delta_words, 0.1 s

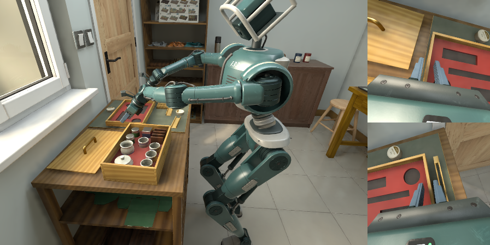R -289 517 1260, -64 77 6, 9 0 100, 24. L -315 515 959, -65 76 5, 9 0 100, 26. Base. Camera 578, 1 49 87, 100 -1 0

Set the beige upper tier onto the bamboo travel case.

R down 13 tipaway 0 L left 1 down 14 tipaway 0 B500500500
